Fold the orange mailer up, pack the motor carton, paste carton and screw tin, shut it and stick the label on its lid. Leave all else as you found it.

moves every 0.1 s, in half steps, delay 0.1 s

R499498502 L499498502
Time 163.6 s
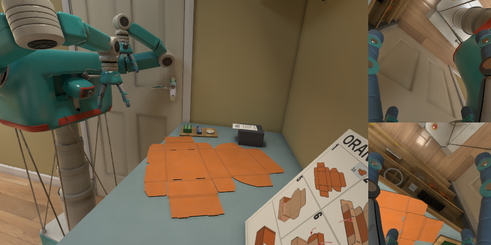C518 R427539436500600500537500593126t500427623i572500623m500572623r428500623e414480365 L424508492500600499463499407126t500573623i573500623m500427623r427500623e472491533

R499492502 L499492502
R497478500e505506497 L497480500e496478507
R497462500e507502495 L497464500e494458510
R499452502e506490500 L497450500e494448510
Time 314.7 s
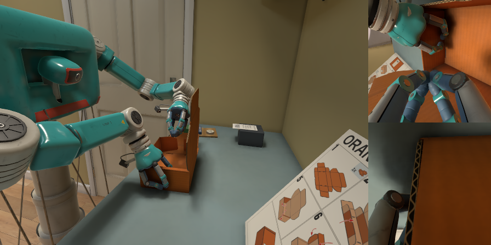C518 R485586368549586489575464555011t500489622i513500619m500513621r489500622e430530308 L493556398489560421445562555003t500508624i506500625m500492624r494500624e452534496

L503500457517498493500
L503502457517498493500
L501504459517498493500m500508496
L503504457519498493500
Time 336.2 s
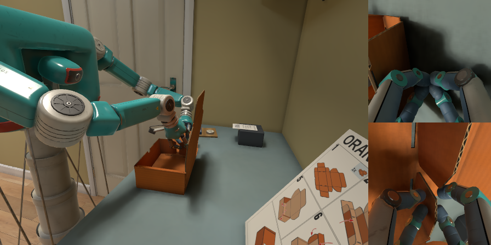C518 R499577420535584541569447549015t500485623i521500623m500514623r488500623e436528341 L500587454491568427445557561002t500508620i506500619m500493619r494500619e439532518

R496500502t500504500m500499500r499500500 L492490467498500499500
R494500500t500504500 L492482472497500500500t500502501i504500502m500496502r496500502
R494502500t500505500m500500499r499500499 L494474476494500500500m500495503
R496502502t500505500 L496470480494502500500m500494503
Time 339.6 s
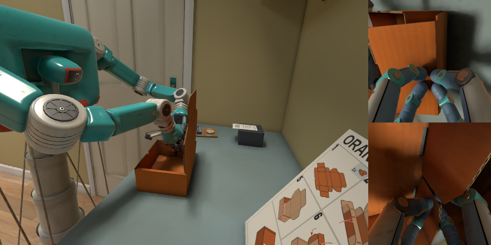C518 R497580417535584542561446557002t500497620i516500621m500512623r493500620e435530337 L495571434494561421442562553009t500511622i513500623m500488623r487500623e439532518

L498490511
L501486508t500501500i502500502
L498486499t500496498
L498486487t500495498
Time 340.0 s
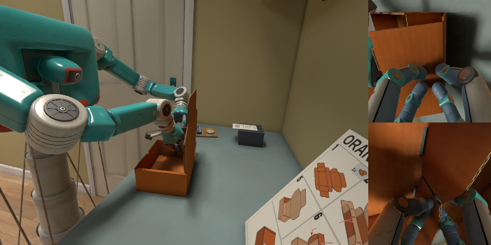C518 R497580417535584542562446557002t500497620i516500621m500512623r493500620e435530337 L495570436493561421442562553018t500519626i514500624m500487623r486500624e439531519

L497488482
L499492480t500498499i501500500
L499496489
L500498497
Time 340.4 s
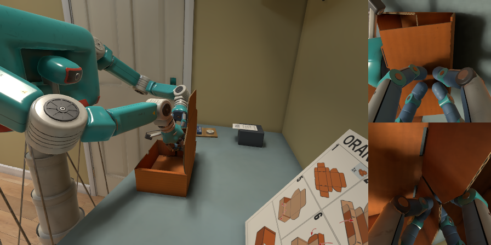C518 R497580417535584542562446557002t500497620i516500621m500512623r493500620e435530337 L494567432493561421442562553014t500514624i514500624m500487623r486500624e440531518

hold
Li502500500
Rr529500475
hold
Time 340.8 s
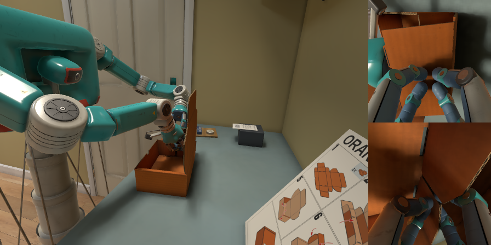C518 R497580417535584542562446557002t500497620i516500621m500512623r493500620e435530337 L494567432493561421442562553013t500514623i513500623m500487623r486500624e440531518

L503500500
hold
hold
hold
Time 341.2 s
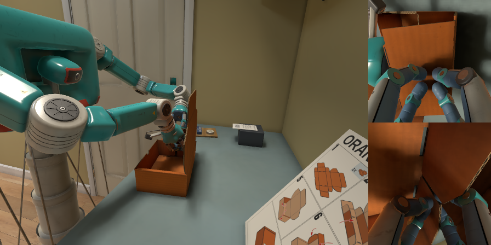C518 R497580417535584542562446557002t500497620i516500621m500512623r493500620e435530337 L494568432493561421442562553013t500514623i514500623m500487623r486500624e440531518

R497502500503500503500t500511492i482500490m500480487r516500489 Lt500508500i511500500m500491500r492500499
R499496502505502504500t500501500i499500500m500499500r501500500e504496495 L500498500t500517500i521500500m500483500r483500500
R499494502t500498500i501500500m500501500r499500500 Li524500499r484500500
Rt500497500i503500500m500502500r497500500 L499496502i521500499m500488500
Rt500496499i503500499m500503499r497500499 Li515500499
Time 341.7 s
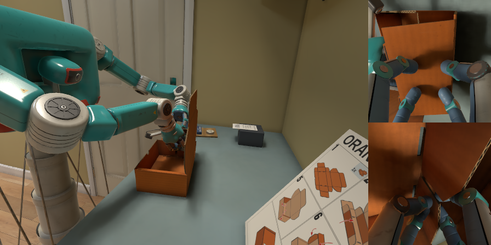C518 R496580417534584542563446556006t500495621i518500622m500514623r490500621e436529336 L494568432493561421442562553042t500528623i531500622m500473623r473500623e440531518

R498494499t500488501i509500500m500508499r492500500 L499498502i509500500
R497472492502502501500t500481502i511500501m500511500r489500502 Li504500501
R492450485500504503500t500485502i508500501m500508500r489500502 L499498502i500500501
R488442474499506504500i502500501m500504501 Li497500501
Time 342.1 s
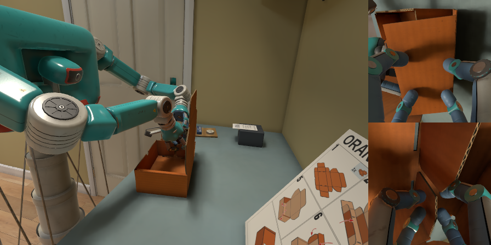C518 R496576416534584543564446555027t500481622i526500622m500521623r482500622e436529335 L495567432493561421442562553047t500530623i541500622m500470623r470500623e440531518

R485448463496506507500t500498501i497500501 L499496502i495500501
R479464442488506514500r498500501 Li493500501
R473484424481508518500i497500500 Li493500501
R473504418476508522500 Li493500501
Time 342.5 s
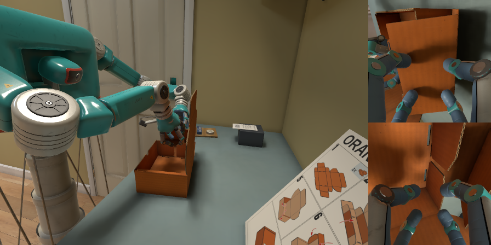C518 R492567405529589536571455555034t500476623i525500623m500524623r477500623e438525327 L495567433493561421442562553048t500530623i536500623m500469623r470500623e440531518

R474520420472506523500 Li494500500
R478536428473504522500 Li495500500
R481550439479502519500 Li496500500
R487566454483502514500 Li497500500
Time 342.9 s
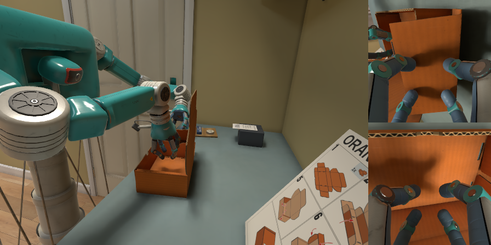C518 R486573388515597518579478558034t500476623i524500623m500524623r476500623e437524320 L495567433493561421442562553048t500530623i530500623m500469623r470500623e440531518

R494576471487502512500
R498564487
R497542497
R497520500 Li500500499
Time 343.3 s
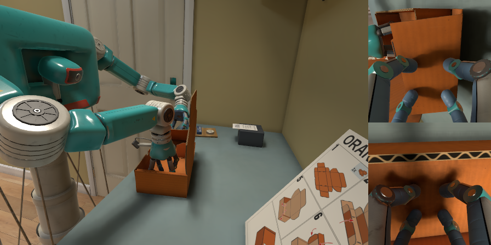C518 R485588383507599510580488558033t500477623i524500623m500524623r476500623e435528321 L495567433493561421442562553048t500530623i528500623m500469623r470500623e440531518

Rt500498501 Li501500500
R500514500500500500500t500497502r499500500 Li503500500
Rt500496502
L500500497503500500500i503500500
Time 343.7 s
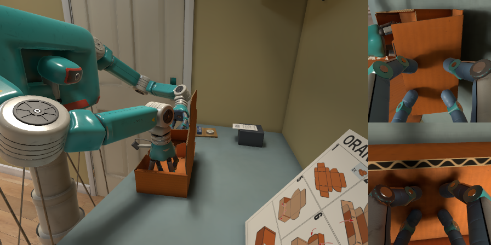C518 R485588383508599509580488558032t500479622i524500623m500524623r477500623e435528322 L494567433493561421442562553048t500530623i528500623m500469623r470500623e440531518

Rt500495503 L496502486506498500500i503500500
L493504475506496500500i503500501
Rt500494504r498500501 L492502464i503500501
L493504457
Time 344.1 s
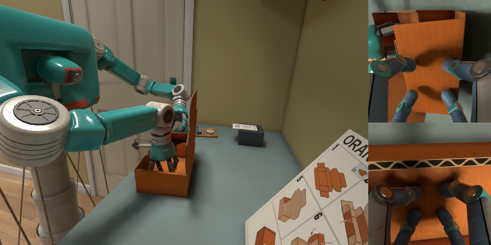C518 R485588383507599509580489558031t500479622i524500623m500524623r477500623e435528322 L493568430495564423442560554046t500529622i531500623m500469623r470500623e441531518

Rt500493504 L494514455492500501500i499500500
Rt500492504 L494524458482500503500t500505502i499500500
L496532478483500504500t500507503
Rt500491503r501500500 L498542487489502504500t500510504
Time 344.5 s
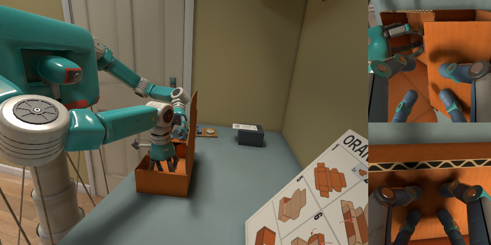C518 R485588383508599509580489559031t500479623i524500623m500524623r475500623e435528322 L492568422494557418441564549039t500522620i531500623m500469623r474500621e441534514

Rt500490503r501500500 L496554489495502503500t500513505r493500503
L493562486t500517506r490500504
R504502498500500500500t500489504 L506502500500500500500t500520508i499500500m500501500r488500506
L504498498t500525509r484500507
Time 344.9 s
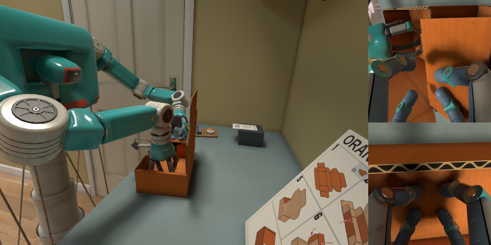C518 R485588383508599509580488559032t500479622i524500623m500524623r476500623e435528322 L493569422495554416442567547034t500517617i530500623m500469623r481500618e440537512

Rt500489503 Lt500522507
L497512495499500502500t500519505m500501500r496500501
Lt500520504
Lt500520504r497500500
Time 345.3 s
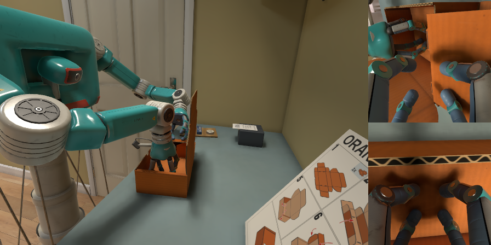C518 R485587383508599509580488559035t500475624i524500623m500524623r476500623e436527322 L494568423495554416442566547041t500525622i530500623m500470623r471500624e441536513

Rt500492502 L495510493t500521504
R504510493502498501500 L494494495504500501500t500522503
R506516490503498503500 L493474496507500501500t500522503r499500500
R506518490t500493502 L493460499511500502500r502500500
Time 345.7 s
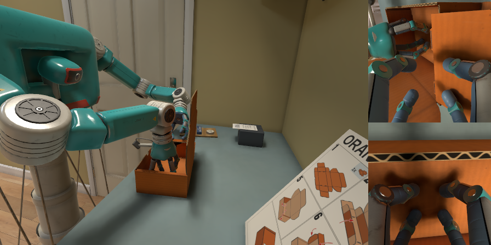C518 R486587383507599510580489559036t500475623i524500623m500524623r476500623e436527322 L494566422494556417441565548050t500535625i530500623m500471623r468500624e441535513

R505522491500500500500 L499454502517500502500t500507500
Rt500494503 L505456504525498498500t500499500r502500499
Rt500494503 L507460504534498495500t500494500
Rt500500501i496500499m500496499r504500499 L507468504536498495500t500490499
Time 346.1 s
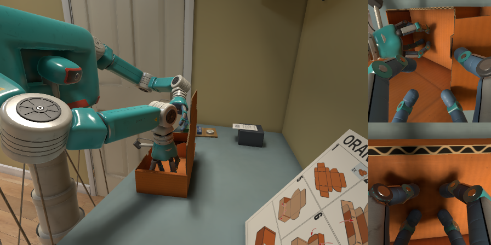C518 R486588383505599510580490559036t500475623i524500623m500524623r476500623e436527323 L493557423496568427441557557062t500546625i530500623m500471623r470500623e446527515

Rt500505499i491500497m500491497r509500497 L508478507538498496500t500489499
Rt500508498i488500496m500488495r513500495 L509490508538496496500t500489498
Rt500506498m500491496r509500496 L509496505536496495500t500492499
Rt500497503i506500502m500507502r493500502 L508500507536498495500t500495499
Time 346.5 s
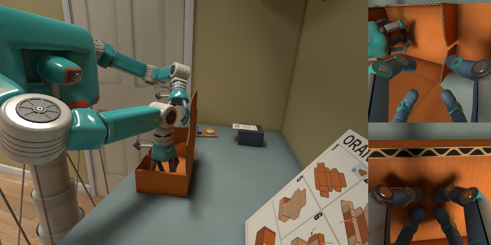C518 R486588382505599509580491559020t500481620i516500620m500515620r485500620e436527323 L495553425501586449442542570049t500533624i530500623m500471623r470500623e454517513

Rt500492505 L508504509538498496500
Rt500490506 L508506509538496496500
Rt500489506r491500503 L508506507535498496500
R500514497t500488506r491500503 L506502502521498497500t500499500
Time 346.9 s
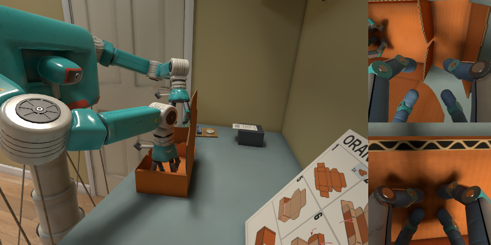C518 R486588382506599510580489559027t500482620i522500623m500522623r481500621e436527323 L496554428505597475441523578046t500530623i530500623m500471623r470500623e461511506

Rt500487506r491500503
Rt500486505
Rt500486505r493500502
Rt500485505r493500502
Rt500484505
Rt500483505 L503516503500502500500
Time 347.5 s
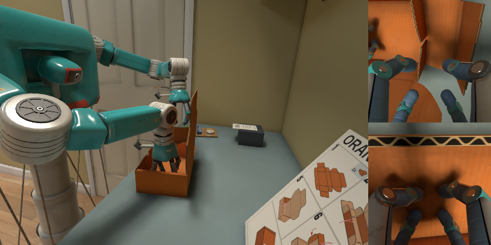C518 R487588382506599510580489560030t500481622i523500623m500523623r477500623e436527323 L497555428506598481441519578045t500529623i530500623m500471623r470500623e463509503

Rt500482505r493500502 L507548504500502497500
Rt500482505 L510564501500500494500
Rt500481505 L511564502497500495500
Rt500481505 L511556502495502496500
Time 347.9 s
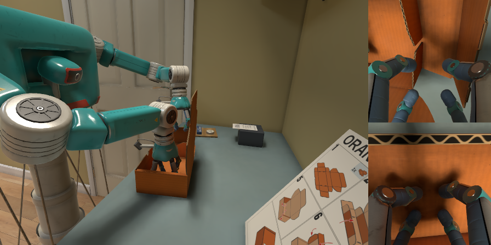C518 R487588382506599510580489560031t500480622i523500623m500523623r475500623e436527323 L498563429508598481442520579045t500529623i530500623m500471623r470500623e462513503

Rt500480505r495500502 L513548501494502498500
Rt500480505 L515536497494500498500
L520522496
Rt500479504 L515512495
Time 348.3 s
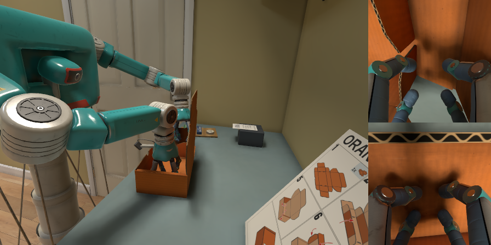C518 R487588382507599510580489560031t500479622i523500623m500523623r475500623e436527323 L502574429510597477443524578045t500529623i530500623m500471623r470500623e459519503

Rt500479504
Rt500479505r496500503 L501498498
hold
Rr497500502
Rt500482505
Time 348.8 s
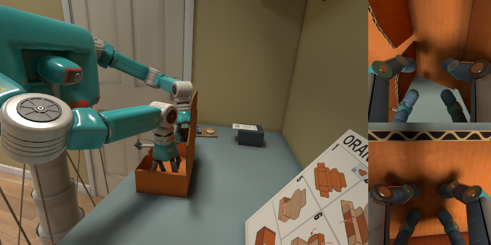C518 R487588382507599510580489560034t500476622i523500623m500523623r475500624e436527323 L503576428510597477443525578045t500529623i530500623m500471623r470500623e459519501

Rt500483504 L500498497
L499498483503500497500e508496488
Rt500484504r497500501 L498498466505498491500e513496476
L495500454506498484500
Rt500485504r498500501 L492502448508498478500
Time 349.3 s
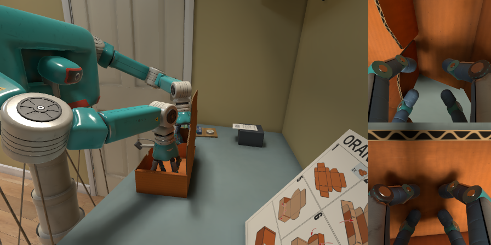C518 R487588382507599510580489560034t500476623i523500623m500523623r475500624e436527323 L503576425514597479443525578043t500529623i530500623m500472623r470500623e461519499

L493504447509496474500m500496501
L495504451509496474500
Rt500486504 L496504470506498484500m500496501
Rr498500500 L499500489m500496501
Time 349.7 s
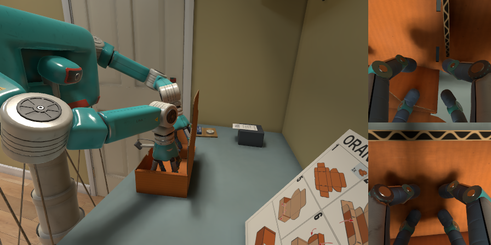C518 R487588382507599510579489560034t500476623i523500623m500523623r475500624e436527323 L502577414532594485446530579043t500529623i530500623m500472623r470500623e463521490

Rt500487504r499500500
L502498501500500500500
hold
Rt500487504 L503500500
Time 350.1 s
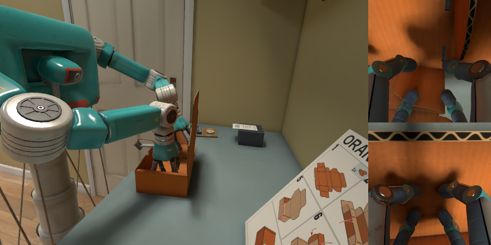C518 R487588382506599510579489560034t500476622i523500623m500523623r475500624e436527323 L502577413534593486447531579045t500529623i530500623m500470623r470500623e463522489

L505500497500500497500
Rt500488504 L510500495499500492500
Rr499500500 L510502495498500490500
Rr500500499 L510502495499500492500
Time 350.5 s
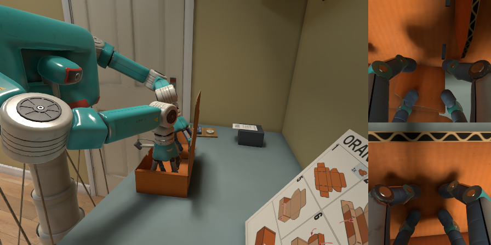C518 R487588382506599510580489560034t500477622i523500623m500523623r475500624e436527323 L503577412537592486448533579045t500529623i530500623m500471623r470500623e463522489

Rr501500500 L508502497
hold
L504500498500500500500
Rt500488505 Lm500495502
L502494501m500494502
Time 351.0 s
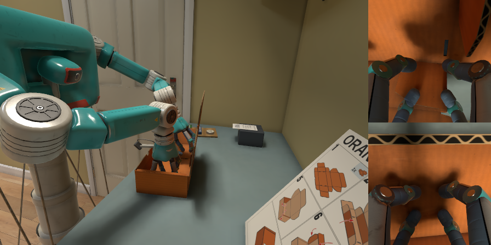C518 R487588382506599510580489560033t500478622i523500623m500523623r475500623e436527323 L504577412541590485450536579042t500529623i530500623m500473622r470500623e462523489

Rr501500500 L492466506498502506500
L485436514494504510500m500494501
Rt500487504 L482434530488504516500
L485444545484506521500m500501499
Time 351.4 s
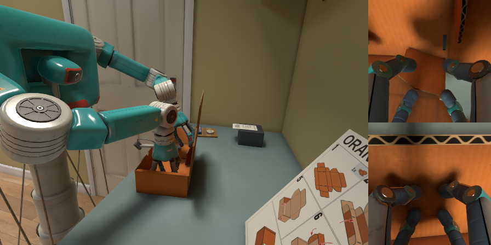C518 R487588382506599510580490560032t500478623i523500623m500523623r476500623e436527323 L502570413537591482450536579047t500529623i530500623m500469624r470500623e463520492

L486450562482506524500m500503499
L487454576479506524500
L489464583476508524500
Rt500486504 L493476587473508525500
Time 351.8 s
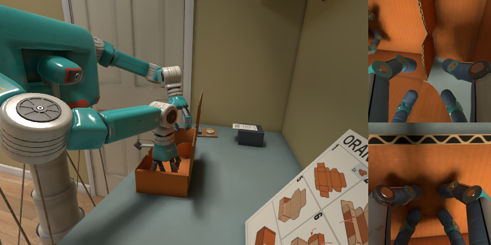C518 R487588382506599510580490560032t500478622i523500623m500523623r476500623e436527323 L498559426521593468447538576046t500529623i530500623m500469623r470500623e458513509

L498496588472506520500m500501500
L501514591469504518500
L502528586468504515500
Rr499500500 L503534576468504512500
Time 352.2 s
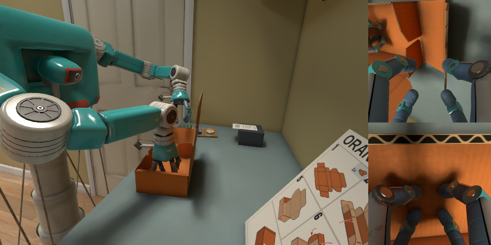C518 R487588382506599510580489560032t500478622i523500623m500523623r476500623e436527323 L497558445504586448444545570045t500529623i530500623m500470623r470500623e446511526

L502552549474504509500
L500568521479504506500
L498578499483502504500
L499578486485500503500
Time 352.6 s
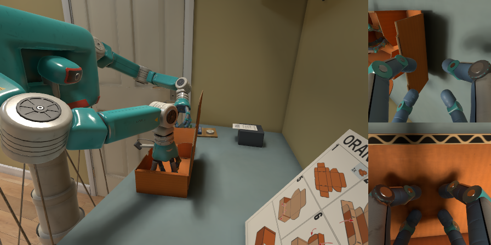C518 R487588382506599510580489560032t500478622i523500623m500523623r476500623e436527323 L498569457497574432442554561045t500529623i530500623m500471623r470500623e438519529

L498560475489500501500
L496540470492502501500e504526477
L497518479e505510488
L499504492
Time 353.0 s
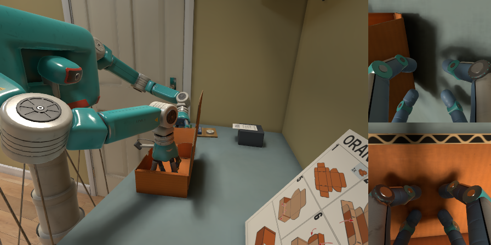C518 R487588382506599510580489560032t500478622i523500623m500523623r476500623e436527323 L497583452495567426442559557045t500529623i530500623m500471623r470500623e437529523

hold
hold
L499496483499500502500
L496492468497500500500
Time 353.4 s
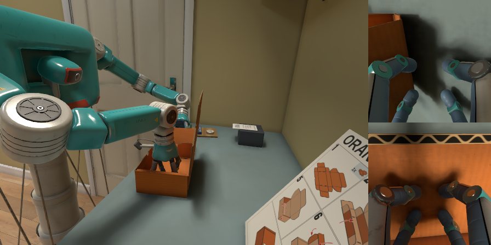C518 R487588382506599510580489560032t500478622i523500623m500523623r476500623e436527323 L497583451495566425442559556045t500529623i530500623m500471623r470500623e437529523

L496478465
L496466470
L496462470
Rr500500501 L496464468503500500500
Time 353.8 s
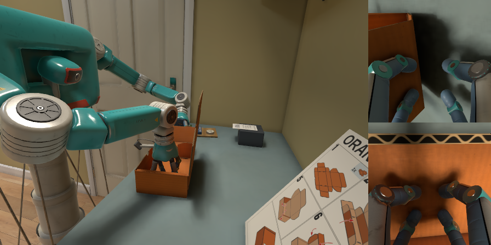C518 R487588382506599510580489560032t500478622i523500623m500523623r476500623e436527323 L496579444495565425442560556044t500529623i530500623m500471623r470500623e438529522

L497466463506500500500
Rt500486505 L496470459
L495474456503498500500
L494482458
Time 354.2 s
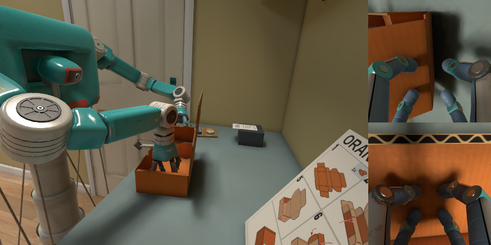C518 R487588382506599510580489560033t500478622i523500623m500523623r476500623e436527323 L495572436495567426442558557044t500529623i528500623m500471623r470500623e441526521

Rr499500500 L497488473500500500500
hold
hold
L497500479490500502500i502500501
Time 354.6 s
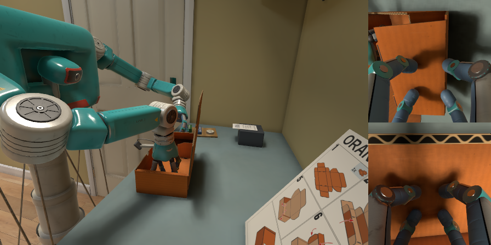C518 R487588382506599510580489560032t500478622i523500623m500523623r476500623e436527323 L494569431496568427442558557045t500529623i528500623m500471623r470500623e443526519

L494500458482500503500
L489508448480502504500
L492514451485502503500r498500502
Rt500486504r501500500 L498508472
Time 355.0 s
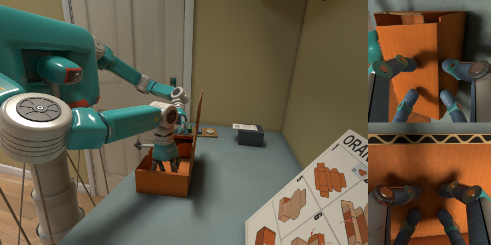C518 R487588382506599510580489560032t500478622i523500623m500523623r476500623e436527323 L492570424494560420441563551044t500529623i530500624m500471623r471500622e443531516

L501502490497500500500i499500499
L500500497r500500501
Li498500499
hold
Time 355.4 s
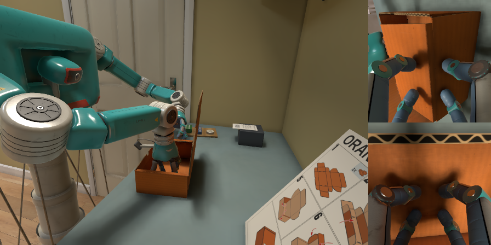C518 R487588382506599510580489560033t500478622i523500623m500523623r476500623e436527323 L492571420494557418441564549044t500529623i530500623m500471623r470500623e443533513

hold
Rr500500499 L502510501496502502500
L503522503493502502500i498500500
Rr499500500 L502530501
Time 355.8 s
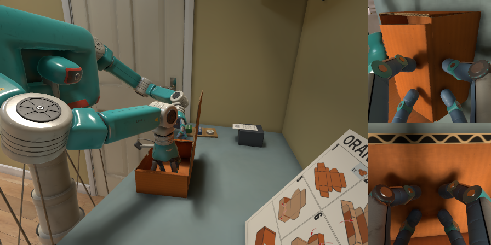C518 R487588382506599510580489560033t500478622i523500623m500523623r477500623e436527323 L492571420493556417441565548044t500529623i530500623m500471623r470500624e442534513

L500532497
L500522497500500500500i496500499
L498514499i494500499
Li493500499r500500499
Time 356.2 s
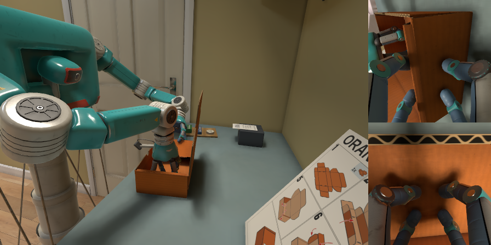C518 R487588382506599510580489560032t500478622i523500623m500523623r476500623e436527323 L492575421493554416441566547046t500529623i533500624m500470623r471500623e441536511

hold
Li492500499
Lt500497500i495500499r502500501
L497508497512500492500t500494500i498500500r503500501e506486508
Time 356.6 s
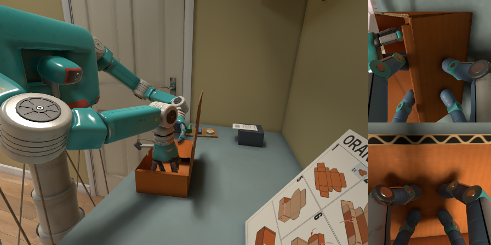C518 R487588382506599510580489560032t500478622i523500623m500523623r476500623e436527323 L492576420493553416441566546046t500529623i533500624m500470624r471500622e441537511

L495508496524498484500e512472516
L494510495530496478500t500494499i498500499r505500500e517468514
L494510495531496477500t500494500r506500500e518472510
L495508496531494477500t500495500i498500499e516478503
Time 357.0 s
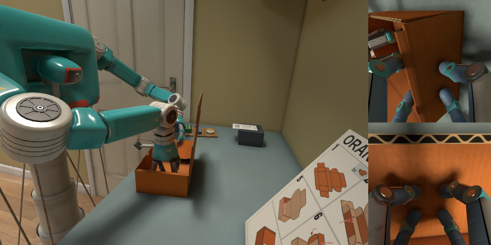C518 R487588382506599510580489560033t500478622i523500623m500523623r476500623e436527323 L492577420501565424446565554040t500524623i534500624m500470624r473500623e443532514

L498508496530492478500t500498500i499500500r506500500
L498506496530490478500t500494497i489500497m500511496r510500496
L498506496530490478500t500486492i474500491m500524490r521500489
L500506497528490477500t500479486i464500482m500533481r530500479
